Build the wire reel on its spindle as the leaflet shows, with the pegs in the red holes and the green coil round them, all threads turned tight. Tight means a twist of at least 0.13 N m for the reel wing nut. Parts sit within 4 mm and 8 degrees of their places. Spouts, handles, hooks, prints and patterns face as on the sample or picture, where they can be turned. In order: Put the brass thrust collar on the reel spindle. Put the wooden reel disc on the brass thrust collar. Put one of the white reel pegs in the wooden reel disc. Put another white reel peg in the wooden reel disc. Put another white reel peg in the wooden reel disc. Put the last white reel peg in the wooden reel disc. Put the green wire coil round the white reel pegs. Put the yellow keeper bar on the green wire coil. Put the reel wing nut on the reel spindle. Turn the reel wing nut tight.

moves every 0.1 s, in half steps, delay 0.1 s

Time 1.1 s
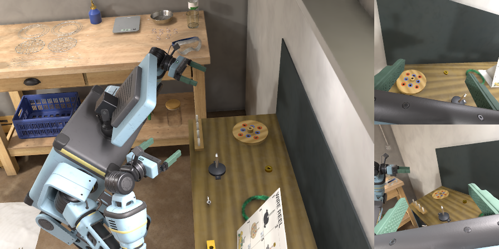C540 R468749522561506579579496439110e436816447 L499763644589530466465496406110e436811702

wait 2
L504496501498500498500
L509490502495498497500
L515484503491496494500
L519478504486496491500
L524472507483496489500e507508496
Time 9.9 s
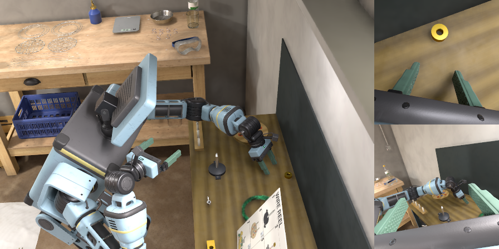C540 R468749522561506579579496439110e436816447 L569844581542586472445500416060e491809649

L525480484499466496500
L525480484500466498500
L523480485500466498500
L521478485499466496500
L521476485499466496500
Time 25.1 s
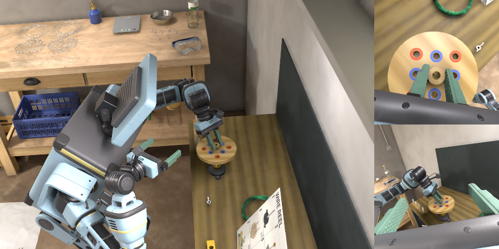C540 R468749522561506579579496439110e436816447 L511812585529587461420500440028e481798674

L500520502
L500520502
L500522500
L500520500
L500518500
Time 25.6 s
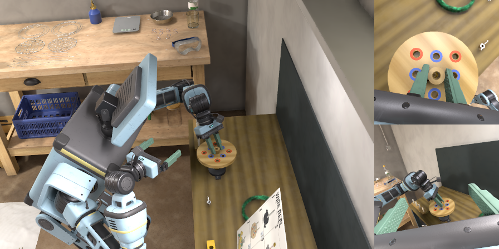C540 R468749522561506579579496439110e436816447 L511818585529587461420500440028e479801675

L500516500
L500510500
L500504500500502500500
hold
hold
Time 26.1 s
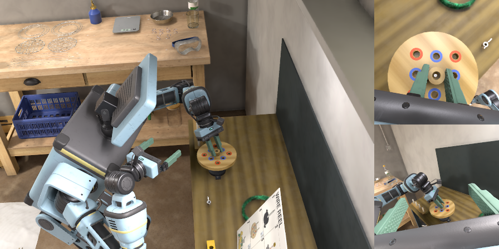C540 R468749522561506579579496439110e436816447 L511821585529587461420500440028e478802676

L500512498
L500528500
L500546500
L500552500
L500542500
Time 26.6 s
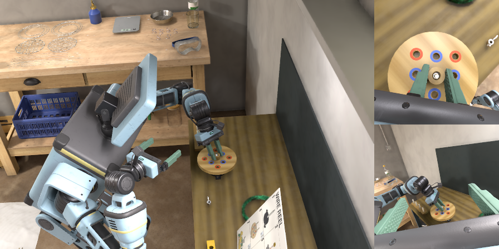C540 R468749522561506579579496439110e436816447 L511828585529587461420500440028e477804677

L500528500
hold
L500504500
L500500500
hold
L500500500502500500528
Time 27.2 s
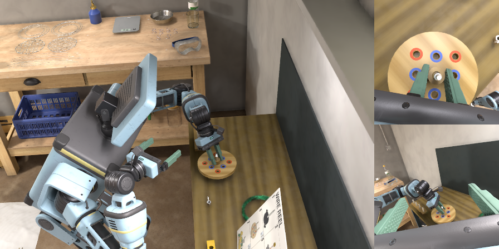C540 R468749522561506579579496439110e436816447 L511833585529587461420500440028e475807678

hold
hold
hold
hold
hold
L500488500500502500500
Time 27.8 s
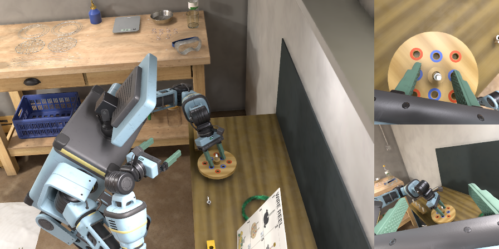C540 R468749522561506579579496439110e436816447 L511833585529588461420500440056e476807677

L497472507500506500500
L486460530500514502500
L473458555502524502478
L461466578502530502500
L456482589502532502500
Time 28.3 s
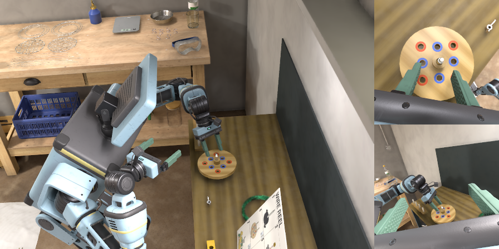C540 R468749522561506579579496439110e436816447 L507825593523588459412500452048e472802683

L455496595502534502500
L455504595504534501500
L458510591504532501500
L462514580502528502500
L472512559502520502500
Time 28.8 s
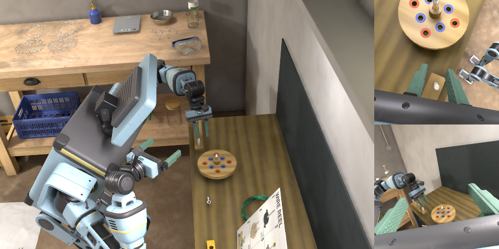C540 R468749522561506579579496439110e436816447 L495825618509589456402500481034e446789702

L483510536502514502500
L494506518
hold
hold
hold
L499510494
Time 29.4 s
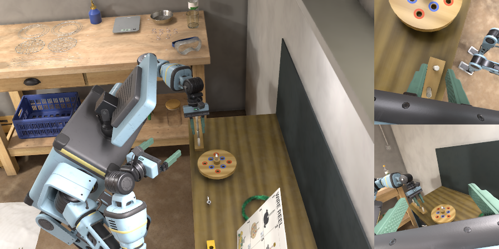C540 R468749522561506579579496439110e436816447 L492826625504590456401499489034e436781705

L498522488
L497536486
L500546490
L499540494
L500528498
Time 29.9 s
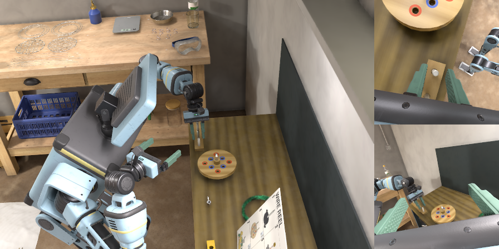C540 R468749522561506579579496439110e436816447 L491834623504590456401499489034e438783705

L500514500
hold
L500500500
hold
L500500500500500500472
hold
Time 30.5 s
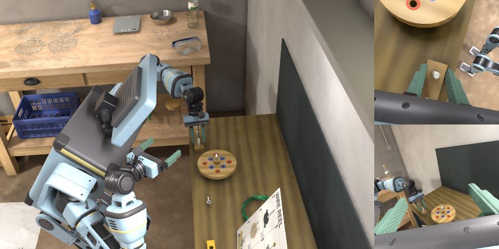C540 R468749522561506579579496439110e436816447 L491837623504590456401499489033e438783705

hold
hold
hold
hold
L500488500
L500472500
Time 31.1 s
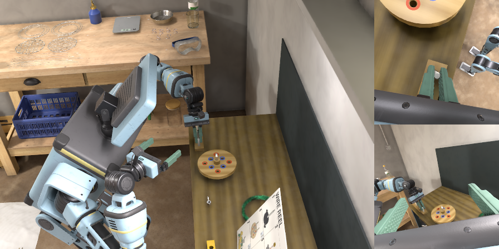C540 R468749522561506579579496439110e436816447 L491837623504590456401499489010e438783705

L500458498500498500500
L503448493500492500500
L508430482500486500500
L513414466500482500500
L519414447498478500500e581540468
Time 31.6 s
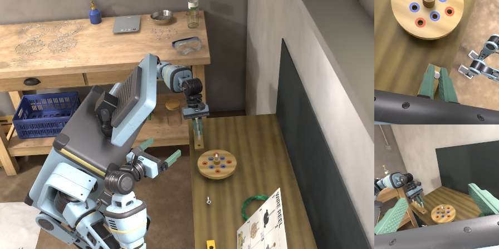C540 R468749522561506579579496439110e436816447 L493822620508590457402500481010e440784704

L528424429498476500500e611540444
L533442413500478500500e625536424
L535460405500478500500e620526411
L538476400500476500500e606514404
L538494398500476500500e588506406
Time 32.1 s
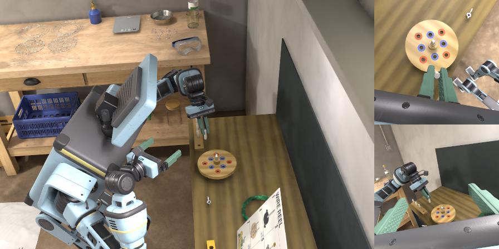C540 R468749522561506579579496439110e437816447 L500806601516590459407500463010e469794688

L536516400500478500500
L535536407500478500500
L529558426498478498500
L521570446498480498500
L512560471500486498500
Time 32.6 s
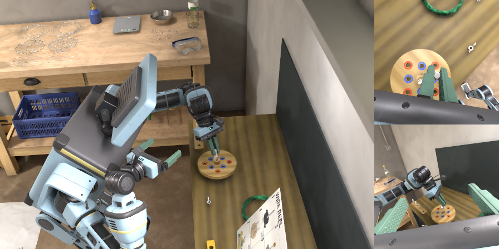C540 R468749522561506579579496439110e436816447 L509812576524590464417500444010e487797664

L506542489500490500500
L502522498
hold
hold
hold
L500510502
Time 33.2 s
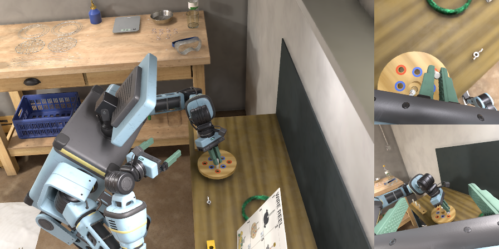C540 R468749522561506579579496439110e436816447 L511822572527590466422500437010e487802661

L500522502
L500526502
L500526500
L500526500
L500524500
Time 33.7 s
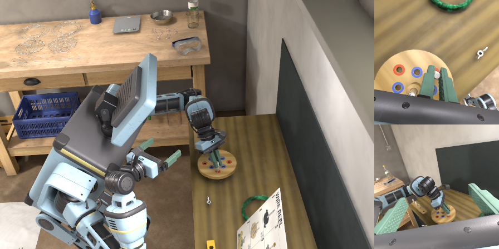C540 R468749522561506579579496439110e436816447 L511827572527590466422500437010e486805662

L500528498
L500528498
L500524498
hold
hold
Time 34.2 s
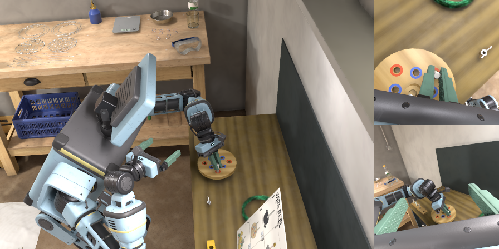C540 R467749522561506579579496439110e436816447 L511830572528590466422500437010e485806663

L500512498
L500502498
L500496498
L500490498
L500490498
hold
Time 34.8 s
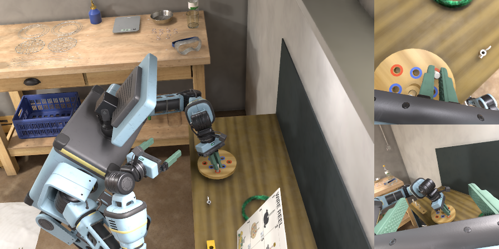C540 R468749522561506579579496439110e436816447 L511829572527590466422499437010e486806663

hold
L500506500
L500514500
L500512500
L500506498500500500524
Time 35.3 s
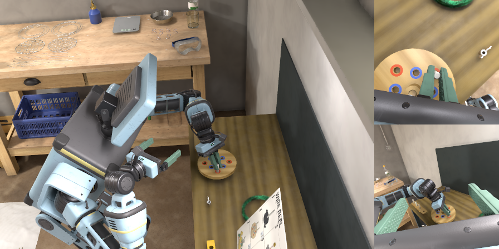C540 R468749522561506579579496439110e436816447 L511830572527590466422500437010e486806663

L500504498
L500500498
hold
hold
hold
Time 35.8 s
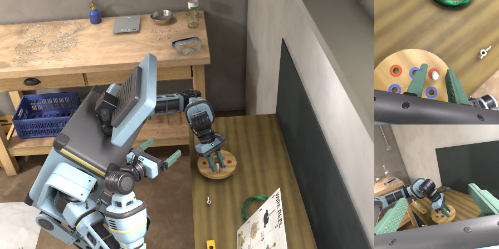C540 R468749522561506579579496439110e436816447 L511830572527590466422500437034e486806663

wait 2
L500486500
L500472502
L498458509500504500500
L494448520500508500500
L484446548500510500500
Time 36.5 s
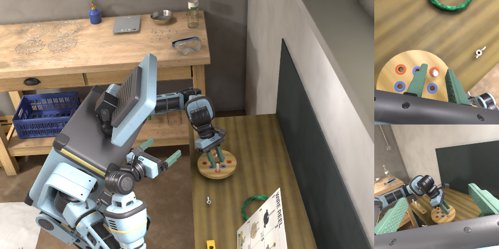C540 R468749522561506579579496439110e436816447 L511823573527590465421500439034e486804662

L474454579500514500500
L469466596500516500500e440472594
L469482605500516500500
L468494607500516502500
L467504605500516502500
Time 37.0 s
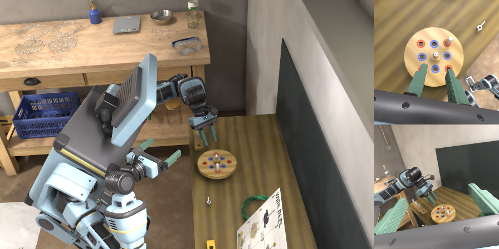C540 R468749522561506579579496439110e436816447 L504813597522590462413500450034e474797682

L469514605500514500500
L469522605500514500500
L469530603502516500500
L470538598502516500500
L475552585502514500500e398442520
